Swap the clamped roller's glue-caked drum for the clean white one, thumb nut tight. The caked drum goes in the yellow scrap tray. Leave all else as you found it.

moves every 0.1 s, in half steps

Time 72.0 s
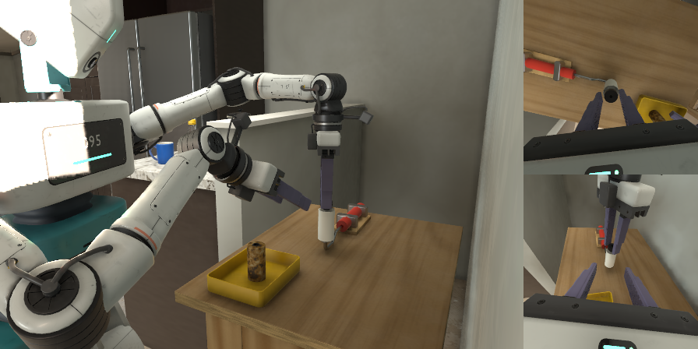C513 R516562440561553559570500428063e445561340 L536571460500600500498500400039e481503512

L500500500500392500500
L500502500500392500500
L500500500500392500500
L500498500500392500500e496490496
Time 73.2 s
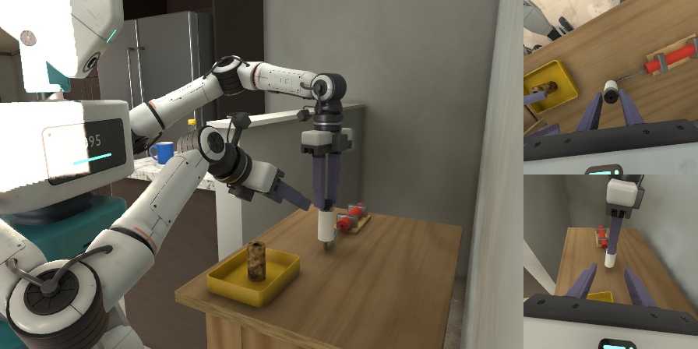C513 R516562440561553559570500428063e445561340 L536572460500600500566500575039e479494508

L500498500500392500500e502502500
L500500500500392500500e502502500
L500500500500392500500e500500500
L500500500500392500500e500498498
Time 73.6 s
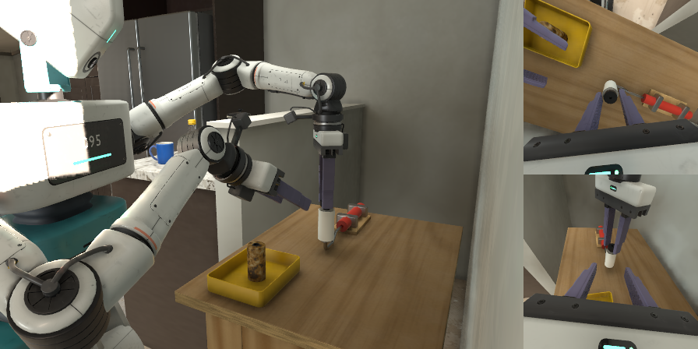C513 R516562440561553559570500428063e445561340 L536571460500600500490500600039e479494508

L500500500500392500500e502500498
L500500500500392500500e502502500
L500500500500394500500e502502500
L500500500500392500500e500500498
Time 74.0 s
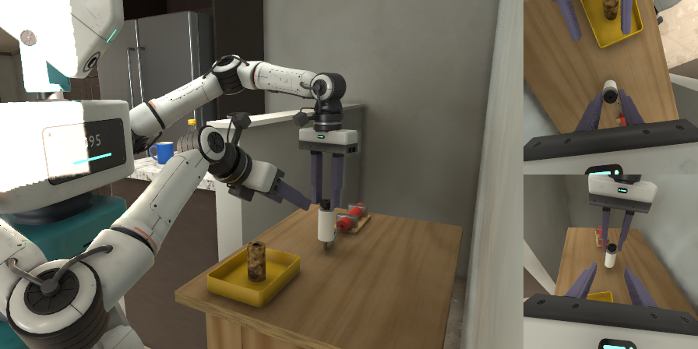C513 R516562440561553559570500428063e445561340 L536571460500600500421500562039e479494508

L500500500500392500500e500500498
L500500500500392500500e502500498
L500500500500392500500e502500500
L500502500500398500462e500500500
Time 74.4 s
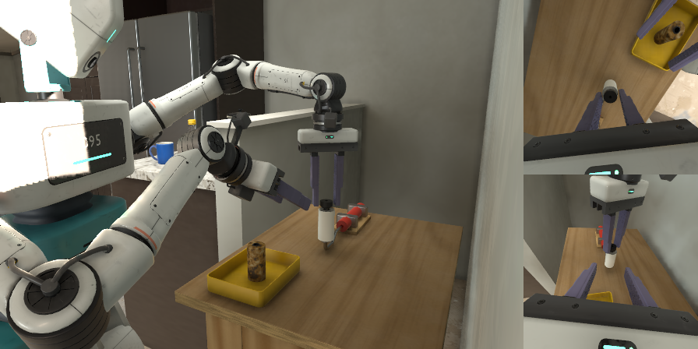C513 R516562440561553559570500428063e445561340 L536571460500600500401500485039e479494508

L500500500500426500500
L500500500500466502500
L500500500500528500500e504510504
L500500500500580500500
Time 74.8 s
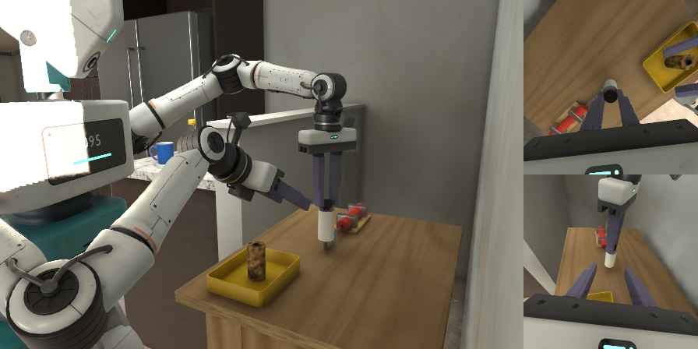C513 R516562440561553559570500428063e445561340 L536571460500600500410500456029e479495508

L498500500500604500500
L498500500500608500500e505516511
L498500500500608500500
L498500500500610500500
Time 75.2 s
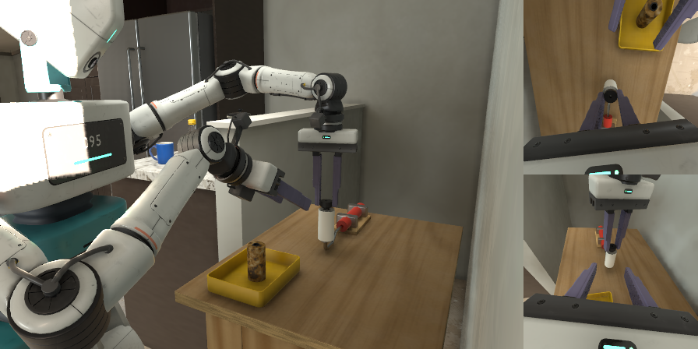C513 R516562440561553559570500428063e445561340 L536571460500600500405500530029e480498510

L498500500500610500500e505516509
L496500500500608500500
L496500500500608500500
L496500500500608500500e503516506
